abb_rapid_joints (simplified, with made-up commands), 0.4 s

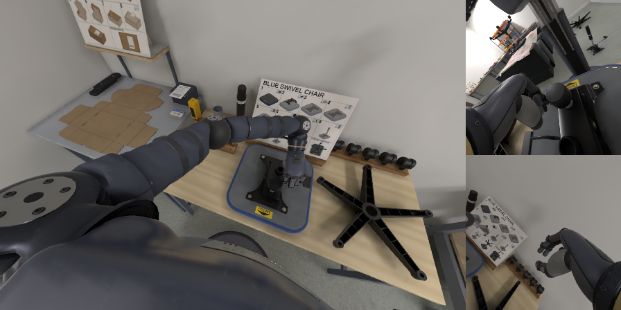R joints 65 86 -35 110 94 -62 6, 510 -385 533, 32 12 -94, 88 32 34, 17, tips 15 31 124, 23 62 125, 6 63 125, -10 40 66, -21 39 60. L joints 66 -5 -87 48 115 -99 -113, 413 -79 161, -23 -6 -97, 94 23 -24, 0, tips 21 -44 80, 18 -47 124, 6 -44 74, -10 -40 67, -22 -38 60. Torso joints 729. Base. Head 21 57. Camera 116 24 727, 51 20 -84, 36 -93 0
T_ROB_R: MoveAbsJ [65.2,86.4,-35.5,110.2,94.1,-61.5,5.6], v10, fine, tool0;
T_ROB_R: g_MoveTo 16.6;
T_ROB_R: Set_thumb [14.9,31.1,124.2];
T_ROB_R: Set_index [23.4,62.3,125.1];
T_ROB_R: Set_middle [6.4,63.0,125.3];
T_ROB_R: Set_ring [-9.8,40.1,66.2];
T_ROB_R: Set_little [-21.5,39.1,59.7];
T_ROB_L: MoveAbsJ [65.9,-4.6,-86.5,48.2,115.1,-98.5,-113.4], v10, fine, tool0;
T_ROB_L: g_MoveTo 0.0;
T_ROB_L: Set_thumb [21.0,-43.8,80.3];
T_ROB_L: Set_index [17.8,-46.8,124.2];
T_ROB_L: Set_middle [5.8,-43.8,74.2];
T_ROB_L: Set_ring [-10.4,-39.9,66.6];
T_ROB_L: Set_little [-22.2,-38.3,60.0];
Set_torso [729.0];
Set_base [0.0,0.0,0.0];
Set_head [20.9,56.7];

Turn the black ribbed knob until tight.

T_ROB_R: MoveAbsJ [65.2,86.2,-35.5,110.3,93.8,-61.6,5.8], v10, fine, tool0;
T_ROB_R: g_MoveTo 16.8;
T_ROB_R: Set_thumb [14.9,30.8,124.3];
T_ROB_R: Set_index [23.4,62.1,125.1];
T_ROB_R: Set_middle [6.4,62.6,125.3];
T_ROB_R: Set_ring [-9.8,40.0,66.2];
T_ROB_R: Set_little [-21.3,39.1,59.8];
T_ROB_L: MoveAbsJ [63.2,8.4,-86.4,70.0,116.3,-86.8,-99.6], v300, fine, tool0;
T_ROB_L: Set_thumb [21.2,-43.8,80.8];
T_ROB_L: Set_index [16.8,-48.3,125.1];
T_ROB_L: Set_middle [5.8,-43.8,74.1];
T_ROB_L: Set_ring [-10.4,-40.0,66.5];
T_ROB_L: Set_little [-22.5,-38.6,60.3];
Set_base [0.1,0.0,0.0];
Set_head [20.7,56.7];
